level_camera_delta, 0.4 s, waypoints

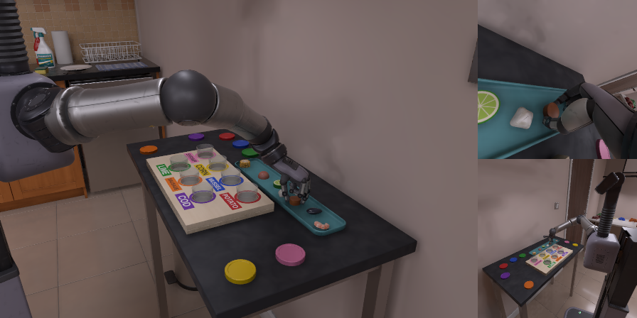R 133 459 810, 0 100 0, 94 0 -35, 14, tips 12 21 104, 12 57 105, 5 37 58, -8 34 52. Base. Camera 1336, -1 40 92, 100 2 0

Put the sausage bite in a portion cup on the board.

R485463505500501500486t500504499i500496499m500500499r500500500 B500500500
